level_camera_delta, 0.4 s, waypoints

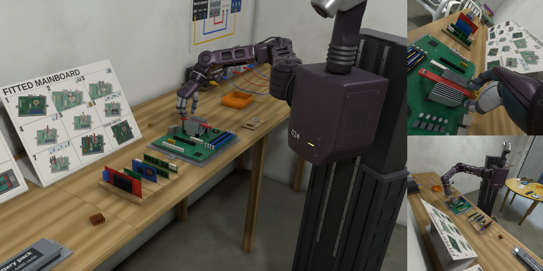R -28 566 1366, 0 100 0, -74 0 -67, 28, tips 14 20 105, 20 58 105, 7 64 106, -9 34 55, -18 33 50. Base. Camera 651, 2 43 90, 100 -5 0

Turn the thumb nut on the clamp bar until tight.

R468502522501501500498t499500500i500500500m498493498r500500500l500500499 B500500500
